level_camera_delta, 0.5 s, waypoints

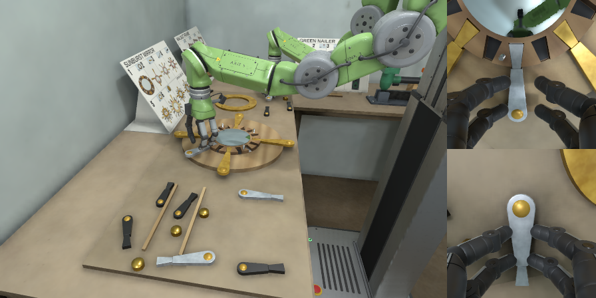R 231 459 1267, 0 100 0, -92 0 40, 19, tips 18 -17 146, 18 18 145, -18 14 145, -18 -14 145. L -69 428 752, -1 100 0, 56 1 -83, 25, tips 19 21 146, 18 -20 146, -18 -23 146, -18 24 146. Base. Camera 1304, 0 52 85, 100 0 0

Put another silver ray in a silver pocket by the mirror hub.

R468459461500445500485t500516493i500477490m500480490r500520491 L573489409500539499505t500502501i500497501m500499500r500500500 B500500500
